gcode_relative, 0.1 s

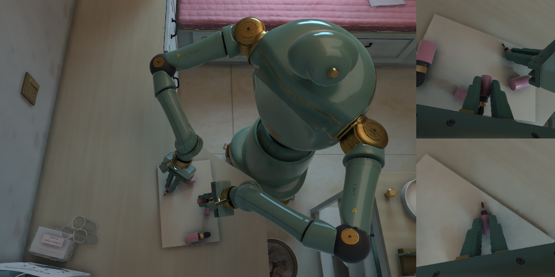R 600 -84 785, 56 15 -81, 26 -97 0, 13. L 553 42 842, 44 -48 -76, -55 -81 20, 17. Base. Camera 704 218 1938, -26 -29 -92, -76 64 2

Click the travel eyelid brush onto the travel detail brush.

T1 G91 G1 X-0.3 Y0.2 Z5.4 A-0.2 B-0.4 C0.5 S0.0
T2 G91 G1 X-0.4 Y0.2 Z0.3 A0.0 B0.0 C0.0 S0.0
